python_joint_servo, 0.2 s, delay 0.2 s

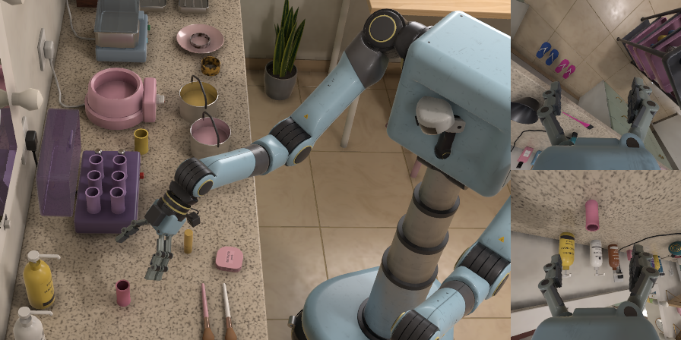R joints 45 10 68 5 -68 5, 742 -346 957, 68 -9 -73, 15 99 1, 104. L joints 54 0 64 0 -116 0, 616 241 956, 0 0 -100, 0 100 0, 104. Torso joints 464. Camera 1407 429 2338, -56 -40 -73, -66 75 9
right.servo_j([0.777, 0.170, 1.189, 0.082, -1.181, 0.091])
right.gripper.move(0.104)
left.servo_j([0.934, 0.000, 1.111, 0.001, -2.017, 0.001])
left.gripper.move(0.104)
torso.move(0.464)

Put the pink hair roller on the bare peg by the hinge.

right.servo_j([0.791, 0.172, 1.043, 0.096, -1.052, 0.065])
right.gripper.move(0.062)
